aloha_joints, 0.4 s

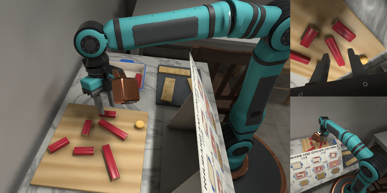R joints -17 3 96 12 88 -133, 622 221 90, -18 16 -97, -52 -85 -5, 38. Base. Camera 466 681 606, 5 -72 -69, -99 -15 7
[-0.297, 0.055, 1.674, 0.212, 1.539, -2.321, 0.34, 0.000, 0.000, 0.000]

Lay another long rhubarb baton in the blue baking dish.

[-0.347, 0.094, 1.680, 0.206, 1.577, -2.377, 0.34, 0.000, 0.000, 0.000]
